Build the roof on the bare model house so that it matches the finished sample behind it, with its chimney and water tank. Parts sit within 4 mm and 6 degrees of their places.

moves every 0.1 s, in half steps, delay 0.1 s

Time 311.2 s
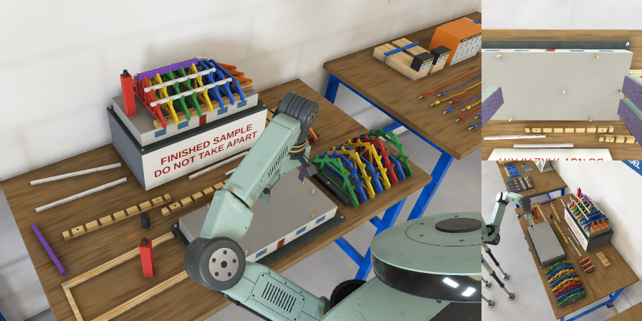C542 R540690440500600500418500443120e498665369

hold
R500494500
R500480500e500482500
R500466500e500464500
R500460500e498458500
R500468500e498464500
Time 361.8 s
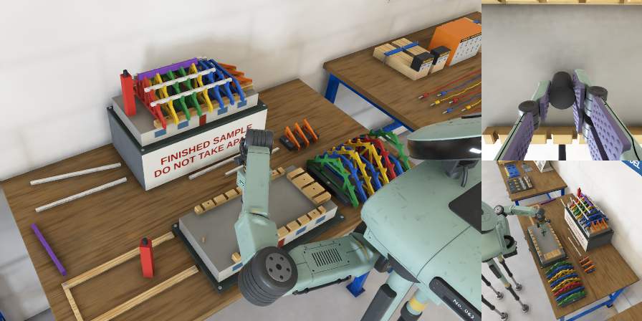C542 R524731461500600500582500557024e525679371

R500510500
R500510500
R500510500
R500508500
R500508500
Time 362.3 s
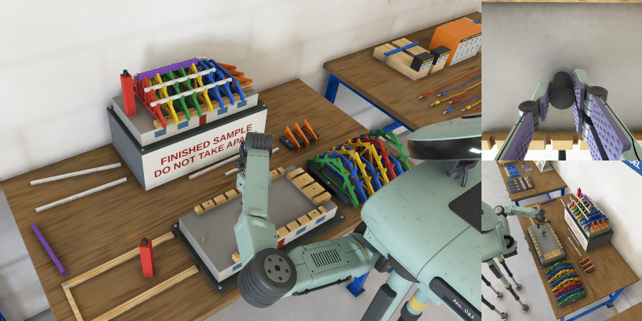C542 R524733460500600500582499557024e525681370

hold
hold
hold
R500500500500500500514
hold
hold
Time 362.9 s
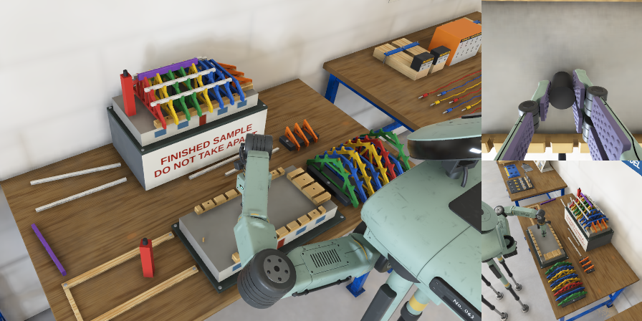C542 R524734460500600500582500557024e525681370

hold
hold
hold
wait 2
R500488500
R500470500
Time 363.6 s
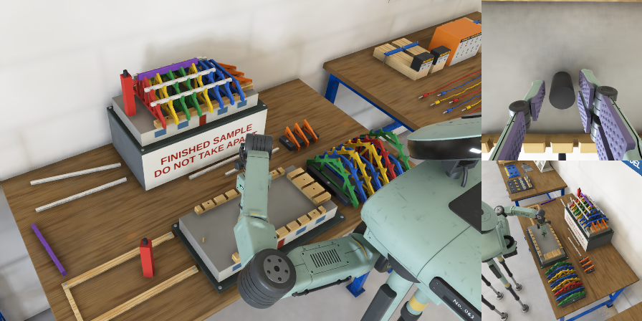C542 R524734461500600500582500557038e525681370

R502448502
R511432508
R538436526
R565452545
R580472558
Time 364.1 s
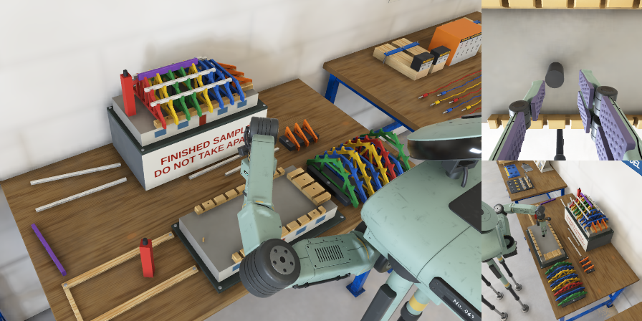C542 R527720463500600500582499557038e526674374

R590486562e476480579
R590494562e471498588
R588496562e473504597
R588496562e480502604
R590496562e489492606
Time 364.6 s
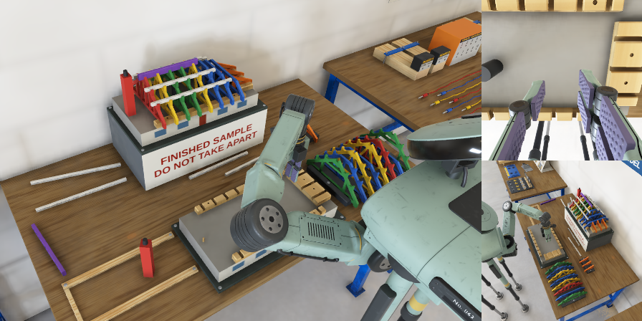C542 R551716480500600500582500557038e520668396

R591494565e494498615
R588494562e502500613
R590496562e509510620
R590496562e522502616
R590496562e531504614
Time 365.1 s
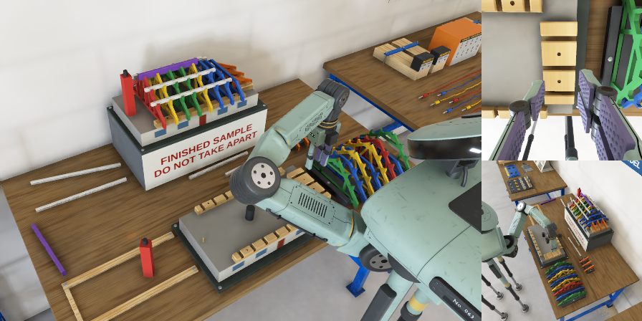C542 R576714497500600500582500557038e520667428

R588494562e537506611
R589496564e549498605
R587496564e557490593
R590494562e560510599
R588494562e565514594
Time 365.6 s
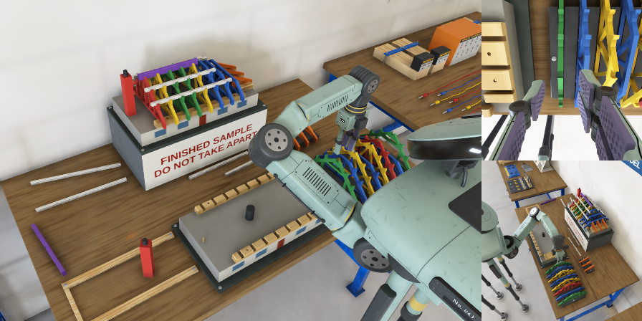C542 R600713514500600499582500557038e532667458

R587496564e572502579
R586496562502500500500e578492568
R588496562e583494565
R588502562
R575516555
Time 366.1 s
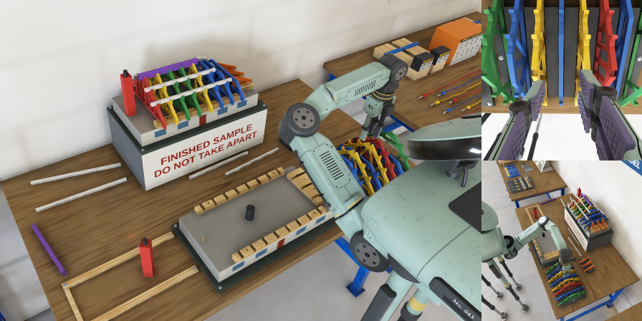C542 R625712531500600499582501557038e553667480

R559530544
R532534525
R510532510
R501520504
hold
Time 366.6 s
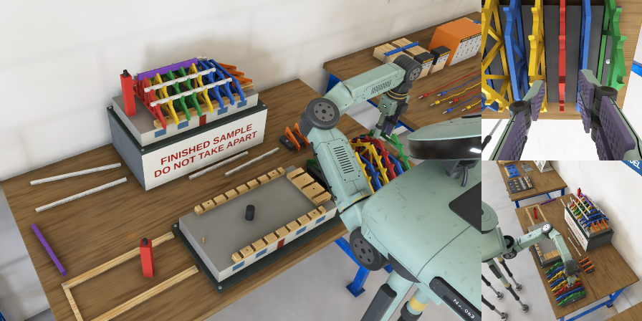C542 R639719541500600499582501557038e566671489

hold
hold
R498500500500500500486
hold
hold
hold
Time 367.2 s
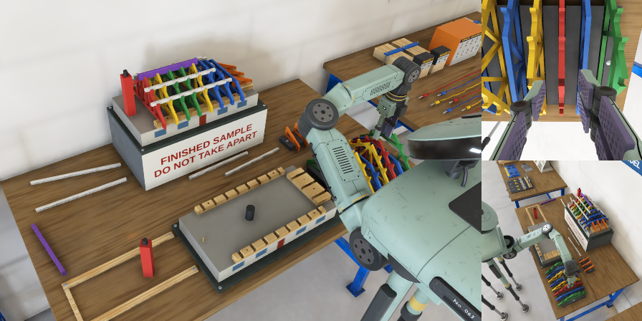C542 R638720541500600500582500557034e565671489

hold
hold
R500508500
R500522500
R500534502
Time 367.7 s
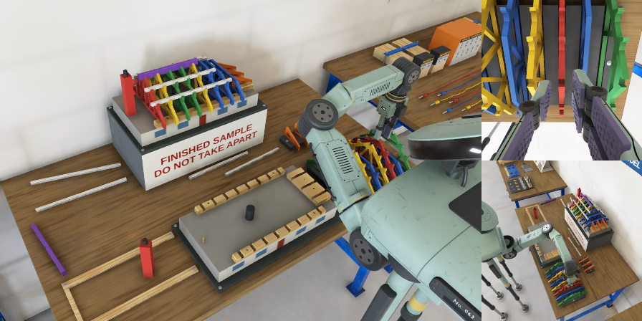C542 R638721541500600500582500557024e565671489

R500536502
R500532500
R500524498
R500514500
hold
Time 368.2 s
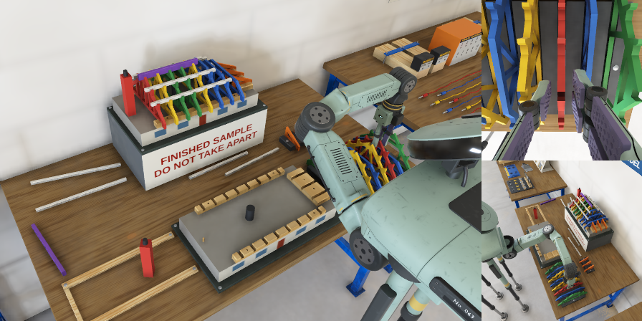C542 R638729541500600500582500557024e564675490

R500502500
hold
hold
R500500500500500500476
hold
hold
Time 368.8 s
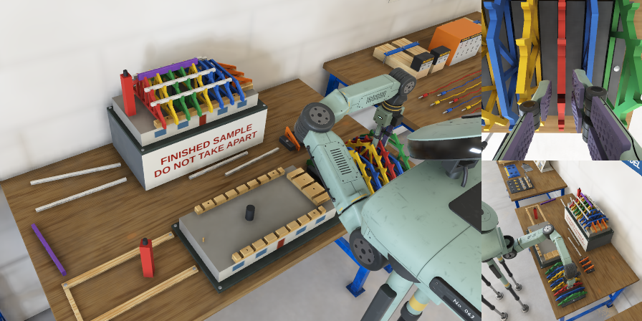C542 R638730541500600500582500557021e564675490

hold
hold
hold
hold
hold
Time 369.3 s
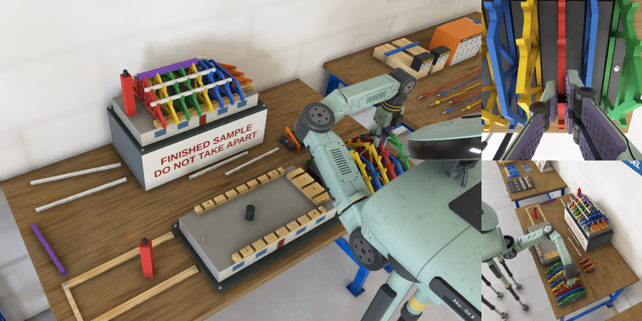C542 R638730541500600500582500557007e564675490

hold
hold
R500486500
R500468500
R500444500
R500420500
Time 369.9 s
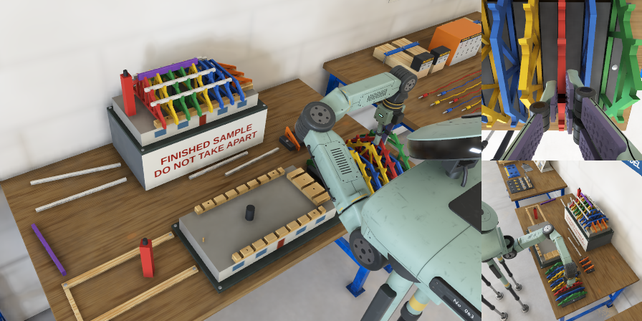C542 R638726541500600500582500557007e564674490

R498404498
R495394495
R482398486
R466406477e489464473
R443428460e460474464
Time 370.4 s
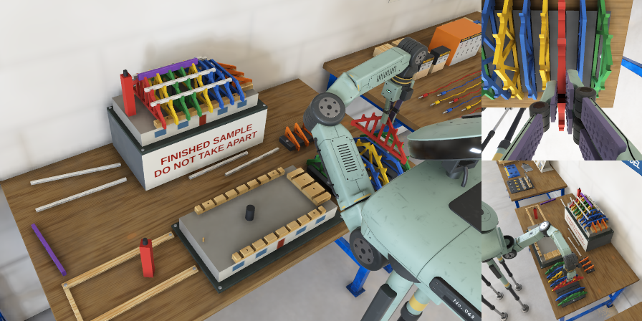C542 R637701540500600500582500557007e568662486

R424458449
R415484443
R408498437
R409506435
R409508435e419520433
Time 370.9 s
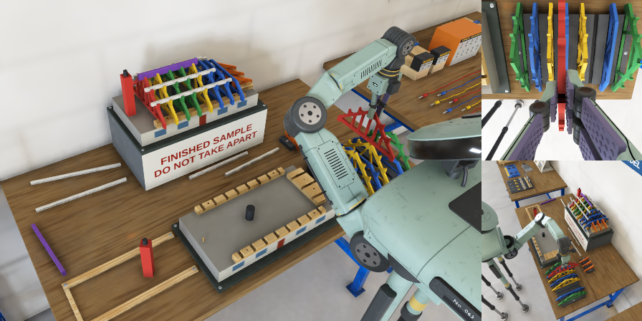C542 R617690526500600501582499557007e550658472

R408508437e426526432
R408506437e430526429
R408506437
R410508438
R410508438e449518406
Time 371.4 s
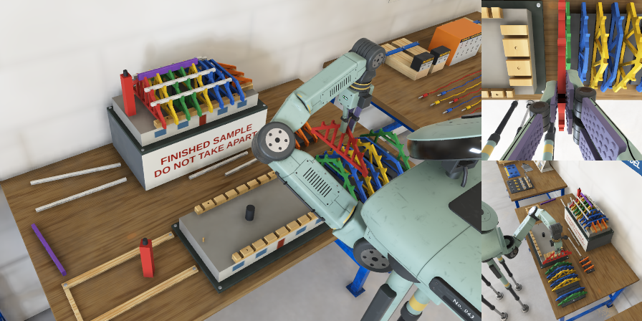C542 R592691508500600501582499557007e530665452

R409506435e458510394
R409506435e469502388
R410506438e475506389
R410506440e485506389
R408506437e494504385
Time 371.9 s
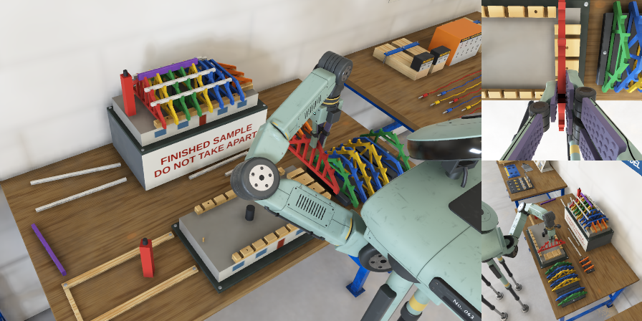C542 R567693491500600500582500557007e519668423

R409506435e505498383
R412506438e516492389
R412506438e519500402
R409504435e522504409
R408504437e522506419
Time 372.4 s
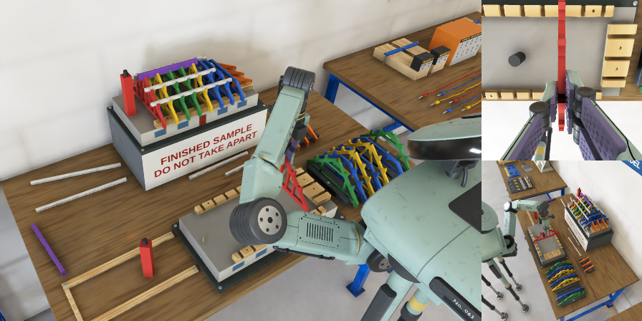C542 R542694474500600500582500557007e521668393

R408504437e529500426
R410506438e529500434
R412506440e532494443
R410514438e528498448
R416526441e516516458
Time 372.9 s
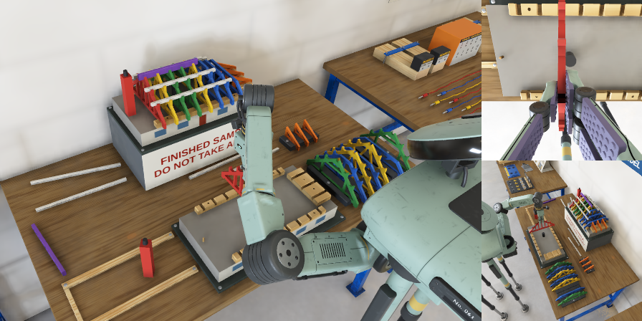C542 R517696456501600500582499557007e528669373

R437546457e506528469
R458564474e514512470
R482558488e514502478
R494542497e507506487
R500522502
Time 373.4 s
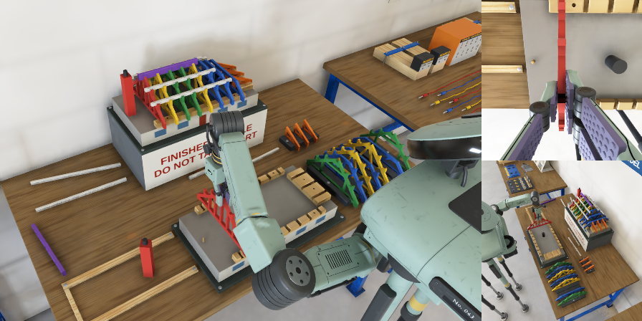C542 R502708446500600500582500557007e532672364

hold
hold
hold
R500502500
R500506500
R500508498500500498500
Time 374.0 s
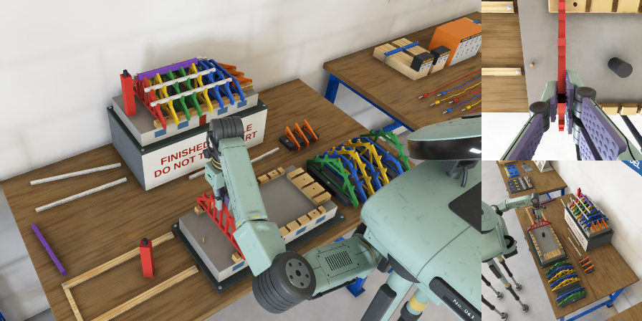C542 R502711446500600500582500557007e532673364

R500510498
R500510500
R500510500
R500510500
R500510500
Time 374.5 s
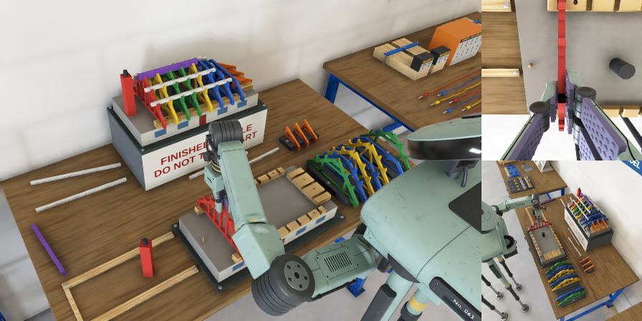C542 R502714446501600500582499557007e532675363

R500508500
hold
hold
R500500500500500500500
hold
R500500500500500500517
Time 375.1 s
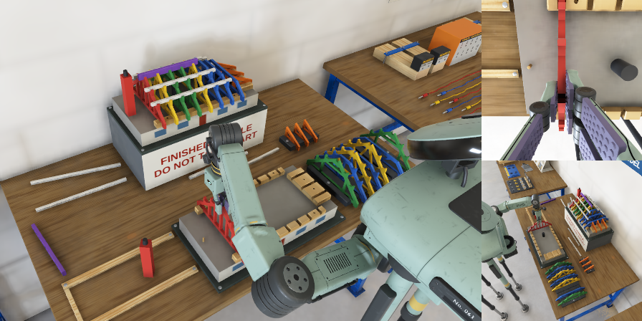C542 R502716446501600500582499557007e532676363

hold
hold
R500502500
hold
hold
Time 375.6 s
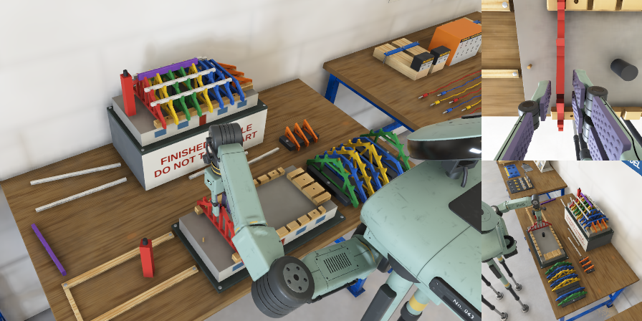C542 R502716446501600500582499557024e532676363

hold
hold
R500486500
R500470500
R504448503
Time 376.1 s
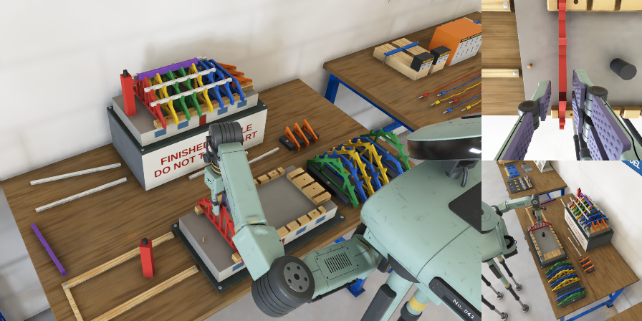C542 R502713446501600501582499557024e532675363

R509436506
R536442525
R566460548e490480531
R582482559e476498538
R584502559e476500538
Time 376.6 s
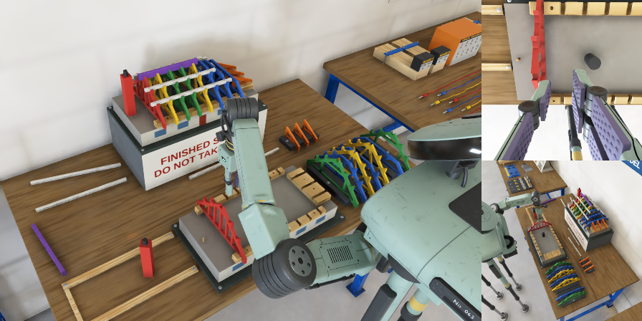C542 R512700453500600501582500557024e532668368

R588510562e475498546
R588510562e476494552
R588510562e478490559
R584510559e484482560
R586510562e491472566
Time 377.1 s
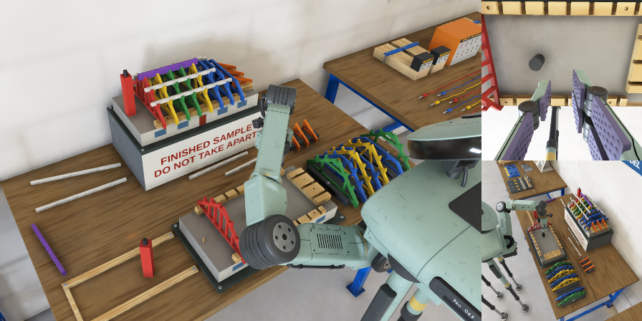C542 R536702470500600500582500557024e525666382

R588510562e485484577
R586510560e478504590
R586510562e476516601
R588510562e485508607
R588510562e493508611
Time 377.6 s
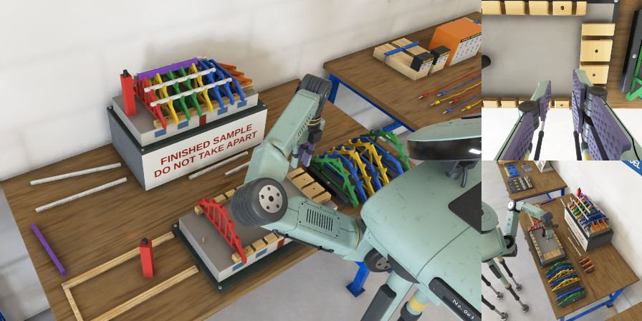C542 R560705487500600500582500557024e521664405

R588510562e505504611
R586510562e510512614
R584508559e522506608
R586510562502500500500e530506608
R586510562e538510607
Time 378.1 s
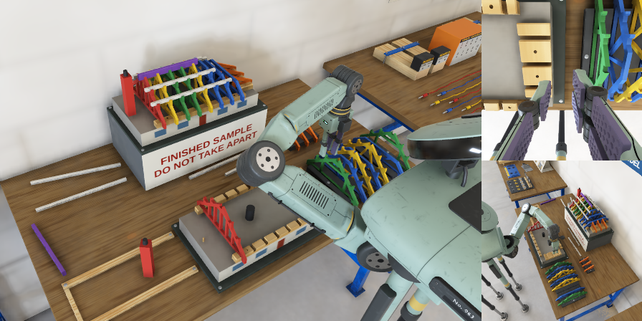C542 R584708504500600500582500557024e523665436

R586510562e546502597
R584512559e552498588
R584516559e553520594
R571530553e545532582
R553542541
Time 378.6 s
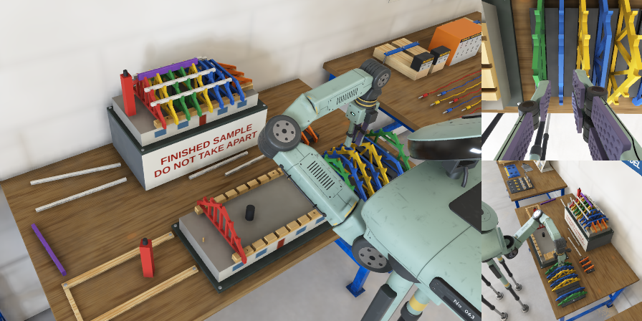C542 R608712520500600500582500557024e536667464

R530538522
R513532509
R499520504
hold
R498500500500500500500
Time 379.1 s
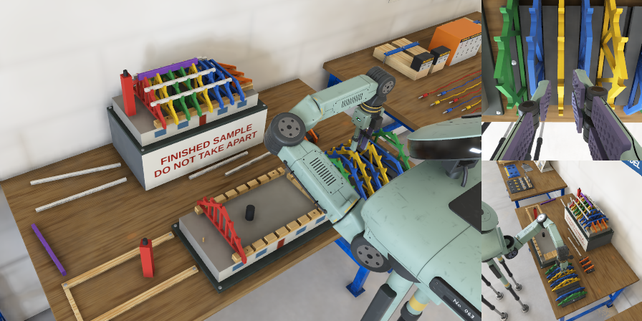C542 R614720524500600500582500557024e541672472

hold
R500502500
R500514502
R500526500
R500534500
R498536500
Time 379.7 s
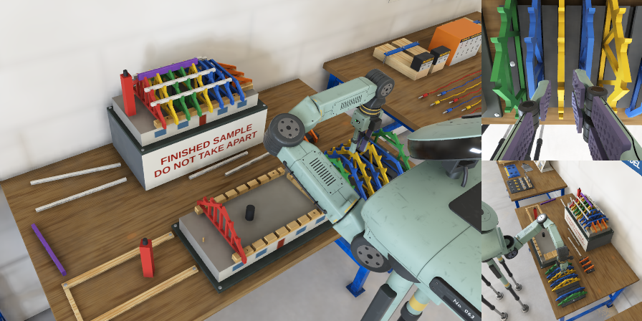C542 R614723524500600500582500557024e540673473

R500528500
R500518500
R500510498
hold
R500500500
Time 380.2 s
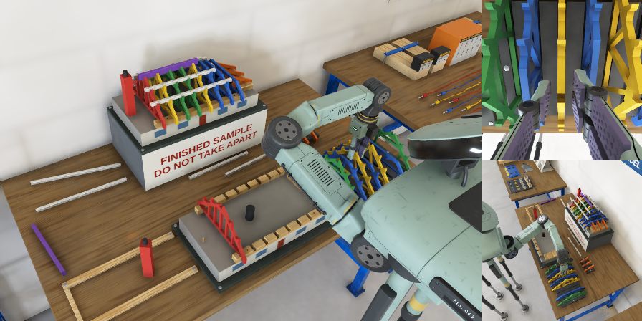C542 R614729524500600500582500557024e539675473

hold
R500500500500500500476
hold
hold
hold
hold
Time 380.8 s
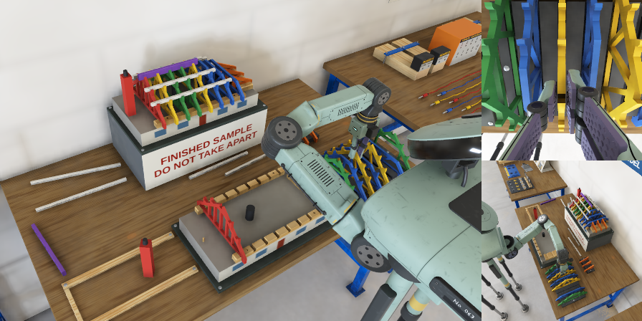C542 R614729524500600500582500557008e539675473

hold
hold
hold
hold
hold
R500486500
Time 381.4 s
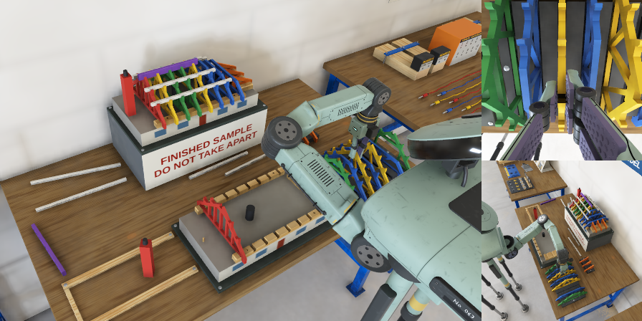C542 R614729524500600500582500557007e539675473

R500468500
R500446500
R498424500
R491408492e507468487
R480398486
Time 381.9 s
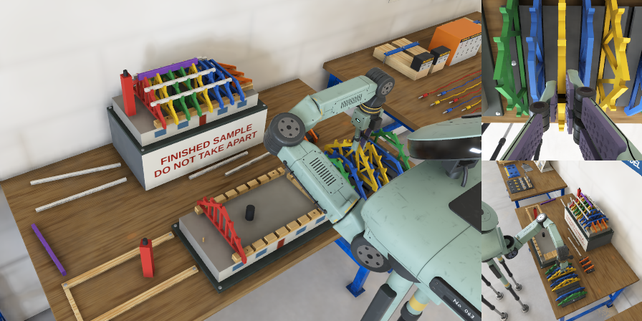C542 R613718524500600500582500557007e541670472

R464404475
R448420463
R430442452
R415466443
R412488438e442522430
